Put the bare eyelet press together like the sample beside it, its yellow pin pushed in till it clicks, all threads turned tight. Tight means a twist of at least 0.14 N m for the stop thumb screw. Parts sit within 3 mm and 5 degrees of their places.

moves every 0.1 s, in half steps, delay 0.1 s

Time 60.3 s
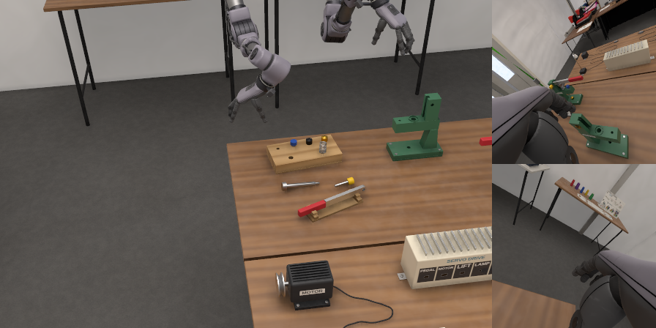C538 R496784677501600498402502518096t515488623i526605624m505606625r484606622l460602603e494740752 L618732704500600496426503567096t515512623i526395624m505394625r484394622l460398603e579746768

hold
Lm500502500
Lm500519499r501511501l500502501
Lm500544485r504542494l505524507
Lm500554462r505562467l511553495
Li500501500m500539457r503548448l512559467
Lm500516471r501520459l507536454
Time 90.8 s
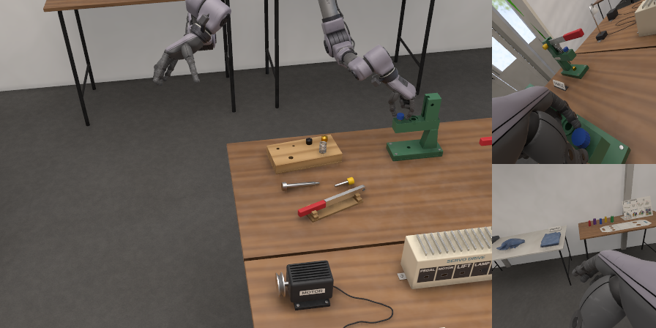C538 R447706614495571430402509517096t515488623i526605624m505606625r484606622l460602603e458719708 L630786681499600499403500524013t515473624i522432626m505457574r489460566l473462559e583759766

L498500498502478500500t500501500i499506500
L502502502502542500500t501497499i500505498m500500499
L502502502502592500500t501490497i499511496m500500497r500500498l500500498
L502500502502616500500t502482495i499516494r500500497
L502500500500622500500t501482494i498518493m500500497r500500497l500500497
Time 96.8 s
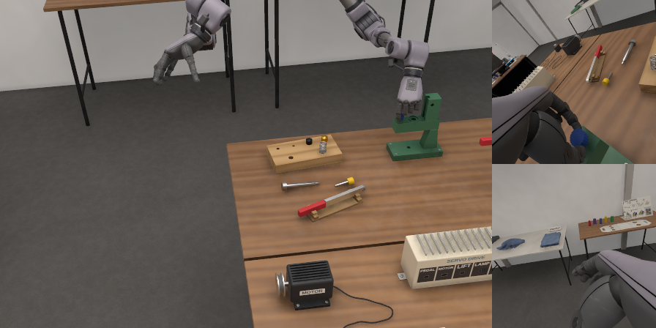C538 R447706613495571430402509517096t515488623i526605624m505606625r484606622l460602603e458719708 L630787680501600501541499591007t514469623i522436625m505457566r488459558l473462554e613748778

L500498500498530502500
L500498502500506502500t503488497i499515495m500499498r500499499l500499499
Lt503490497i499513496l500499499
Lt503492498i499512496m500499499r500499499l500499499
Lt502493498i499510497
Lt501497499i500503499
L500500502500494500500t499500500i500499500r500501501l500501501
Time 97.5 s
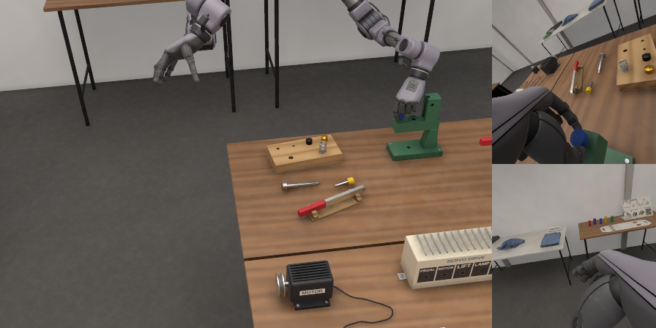C538 R447706613495571430402509517096t515488623i526605624m505606625r484606622l460602603e458719708 L630787680500600500560500580009t514469624i522436625m505455563r488458556l472460551e615744772

L502500502502452500500t500501500
L503500504502408500500
L499502506500384500500t501501500i500500499
L497502505498382498500t500503500i500498500
L498500502498380498500t500506500i500496500m500501504r500500502l500500502
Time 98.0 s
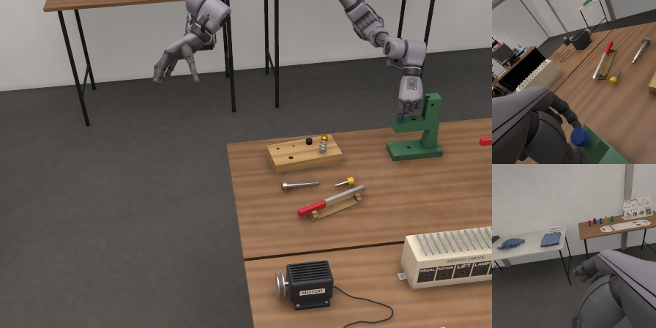C538 R447706614495571430402509517096t515488623i526605624m505606625r484606622l460602603e458719708 L630787681500600501509499600012t513471624i522432626m505455563r488459557l473461552e611750781

L496500503500376498500t501506500i501496500m500502507r500501505l500501504
L496498501500378498500i500498500m500502507r500501505l500501505
L496498501500378498500t501499501i500502500m500500508r500501507l500501505
L496500501502378498500t501494501i500506500m500499505
L494500499502388498500t500491500i499509500
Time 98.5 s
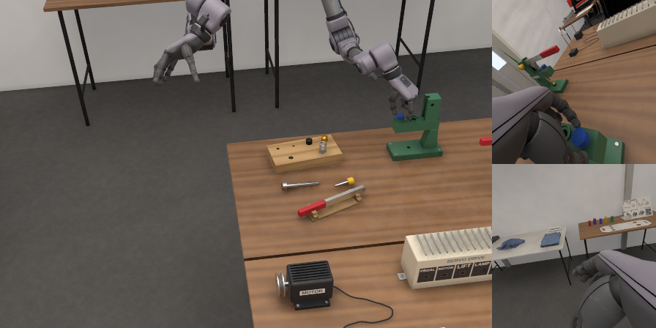C538 R447706614495571430402509517096t515488623i526605624m505606625r484606622l460602603e458719708 L630787681499600499416500554018t514477624i523429625m505458571r489460563l473462558e587760771

L493498497502426498500t500495500i499505500
L498498498502478498500t500501500i499505500
L502500502502542500500t502495499i500507498m500500499
L504502501502592500500t502488497i499512496m500500497r500500497l500500498
L504502501500616500500i499510496
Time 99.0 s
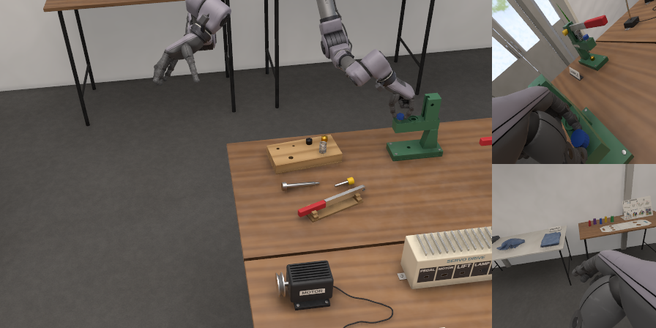C538 R447706613495571430402509517096t515488623i526605624m505606625r484606622l460602603e458719708 L630787681500600500401500515011t515472625i522436626m505456574r489460566l473462559e580758761

L502500500500620500500t501487496i499512496m500500497r500500497l500500497
L502500498500622500500t501486496i499514496m500500497r500500497
L502500498500622502500t501485495i498516494m500500497l500500498
L500500498500620502500t502484495i499518494m500500497r500500497l500500498
L500500498500620502500i499518493m500500497r500499497l500500498
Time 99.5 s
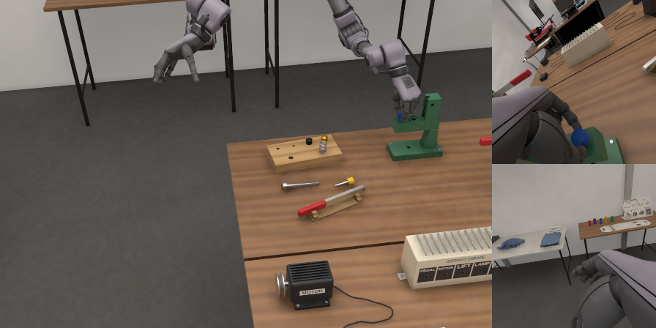C538 R447706614495571430402509517096t515488623i526605624m505606625r484606622l460602603e458719708 L630787681501600501467500594008t514469624i522436626m505456569r489460561l473462556e601756780

L500500498500620502500m500500497l500499498
L500500498501616504500t503488497i499513496
L498498500499576504500t501496499i500504499m500500501r500501501l500500501
L498498502498520502500t500501500i500499500m500500502
L501500504500458500500
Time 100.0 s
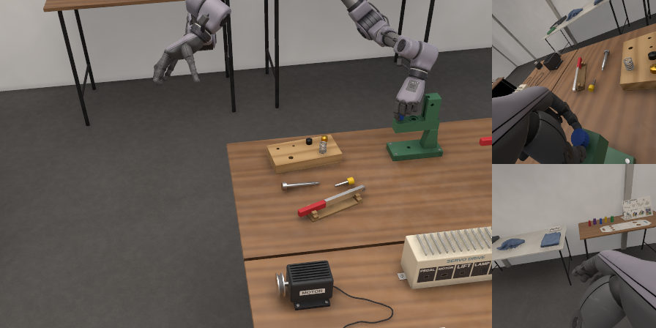C538 R447706613495571430402509517096t515488623i526605624m505606625r484606622l460602603e458719708 L630787679500600500558500582008t514470624i522435625m505456565r488459558l473462553e615744772

L501502504502408500500i500499500
L499502506500386502500t500501500
L499500504498382500500t500503500i500498500
L498498502498380498500t500507500i500496500m500500502r500500502l500500501
L496500501500378498500t501506500i500496499m500500504r500500504l500500503
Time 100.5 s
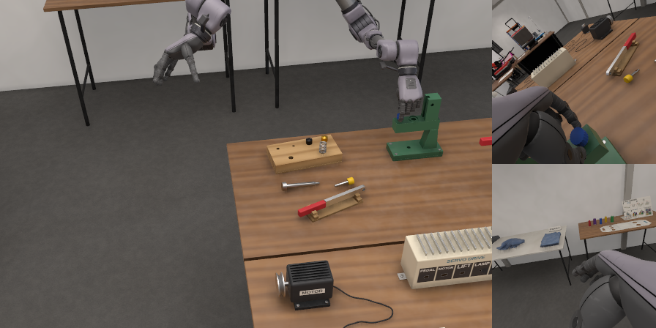C538 R447706614495571430402509517096t515488623i526605624m505606625r484606622l460602603e458719708 L630787681500600501488499599012t513471624i522431626m505456567r489460559l473462555e607753782

L496500501500380498500t501505501i500498500m500500505r500500505l500500504
L496500501500380498500t502498500i500503500m500500505r500500505l500500504
L496498501502380498500t501495500i499507500
L496498499502386498500t500494500i499509500
L495498497502426498500t500496500i500505500
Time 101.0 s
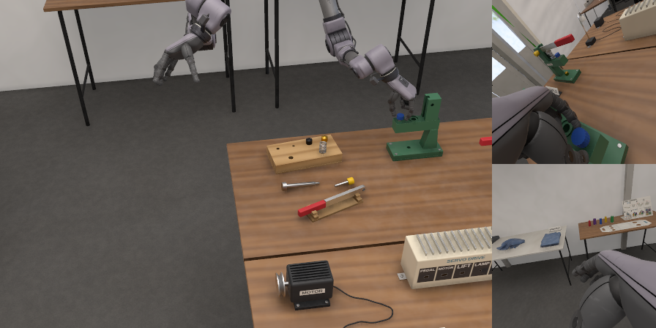C538 R447706614495571430402509517096t515488623i526605624m505606625r484606622l460602603e458719708 L630787682499600500406499534015t515475624i522432626m505457574r489460566l473462559e583759766

L498498498502480498500t500496500i500501500
L500500502502542500500t501497499i500505498
L502502502502592500500t501490497i499512496m500500497r500500497l500500498
L504500501500616500500t501484495i498519493
L504500499500620500500t501484495m500500497r500500497l500500497
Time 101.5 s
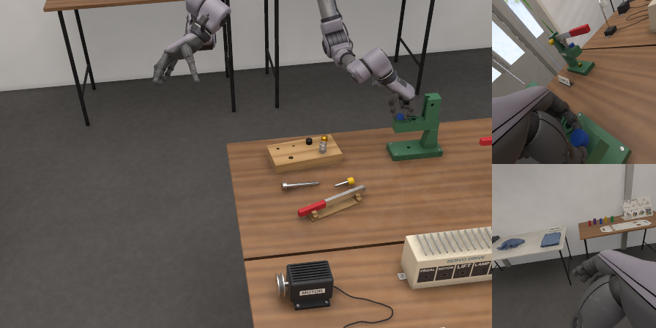C538 R447706613495571430402509517096t515488623i526605624m505606625r484606622l460602603e458719708 L630787681500600500406500535009t515471624i522436625m505456573r489460565l473462559e583759766

L504500499500620502500i498519493m500500497r500500497
L502500500500620502500m500500497r500500497l500500498
L502500500500620502500m500500497r500500497l500500498
L502500500500618502500m500500497r500499497l500500498
L502500500500620502500
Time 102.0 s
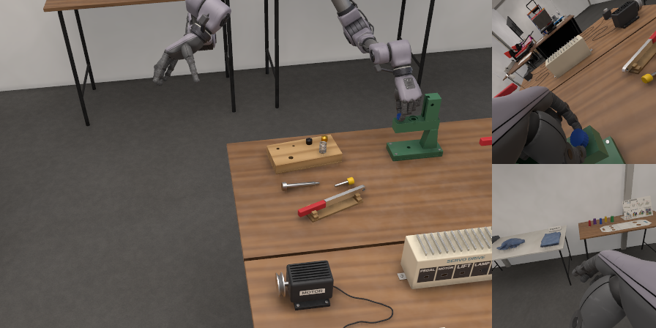C538 R447706613495571430402509517096t515488623i526605624m505606625r484606622l460602603e458719708 L630787680501600501488499599008t514469624i522436625m505456568r489460560l473462556e606753781

L500498500498612502500t503489497i499514496m500500498l500500499
L500498500498574502500t501496499i500505499m500500501r500501501
L502500502500520502500t500501500i500499500l500500501
L503500504502458502500
L503500504502408500500t500501500
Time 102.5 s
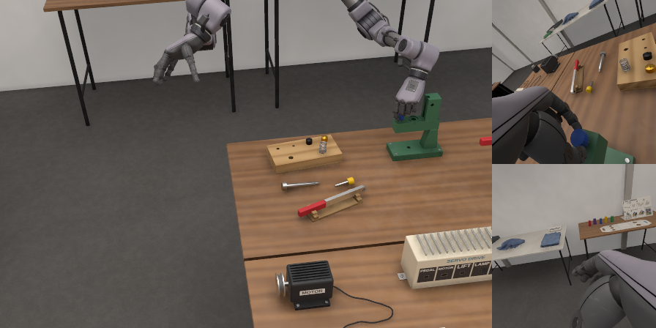C538 R447706613495571430402509517096t515488623i526605624m505606625r484606622l460602603e458719708 L630787680501600500558500581010t514470624i522435626m505456567r489460559l473462554e615744772

L499502506500384500500i500500499
L497500505498380500500t500503500i500499499
L498500502498378498500t500506500i500496499m500500502r500500502l500500501
L498500502498378498500t500506500i500496500m500500504r500500504l500500503
L496498501500378498500t501504501i500498501m500500505r500500505l500500503
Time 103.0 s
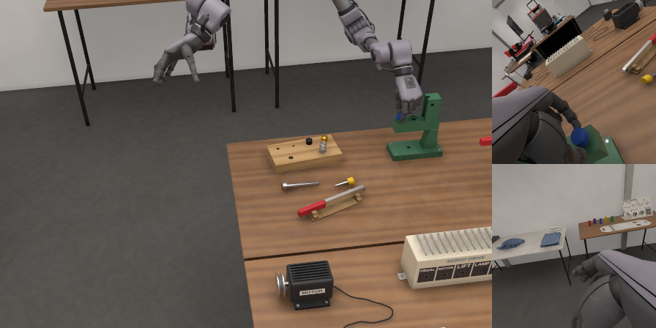C538 R447706614495571430402509517096t515488623i526605624m505606625r484606622l460602603e458719708 L630787681499600501467499594015t514473624i522431625m505456568r489460560l473462555e602756781

L496498501502380498500t501499501m500500505r500500505l500500503
L496500499502380498500t501494500i500504500
L494500499502386498500i499507500
L494498499502428498500t500495500i499510500
L498498498502480498500t500497500i500505500
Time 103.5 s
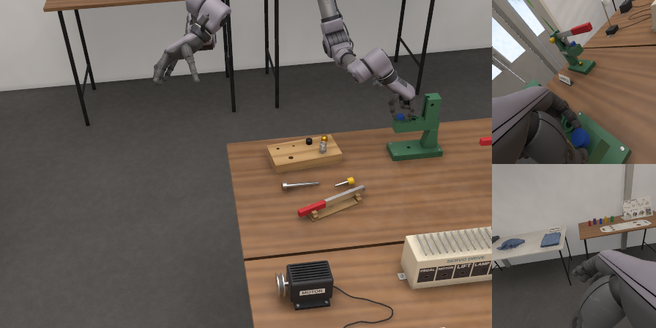C538 R447706613495571430402509517096t515488623i526605624m505606625r484606622l460602603e458719708 L630787681499600499401499514013t515472624i522432626m505456574r489460566l473462559e581758761

L502500502502542500500t500501500
L502502502502592500500t501494498i499508497m500500499r500500499l500500499
L504502501500616500500t502487496i499515495m500500497r500500497l500500497
L502500498500620500500t502482494i499519493
L499500496500622502500m500500497r500500497l500500498
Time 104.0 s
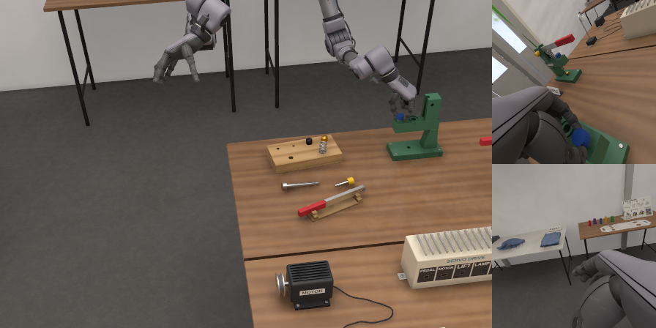C538 R447706614495571430402509517096t515488623i526605624m505606625r484606622l460602603e458719708 L630787681500600500415500553009t515470624i522436626m505456573r489460565l473462558e586760770

L499500496500620502500t502484495m500500497r500500497l500500498
L500498498498620502500m500500497r500500497l500500498
L498498498498624502500i498519493m500500497r500500497l500500498
L498500498500622502500m500500497r500499497l500499498
L498498498500612502500
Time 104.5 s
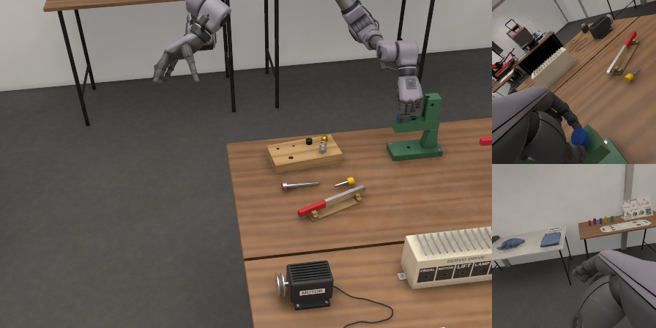C538 R447706613495571430402509517096t515488623i526605624m505606625r484606622l460602603e458719708 L631787680501600500510499599007t513469623i522436626m505456568r489460560l473462554e610750780

L496498501499572504500m500500497r500499498l500499498
hold
L499498504
L499498504502502500500t505485495m500499498r500499499l500499499
hold
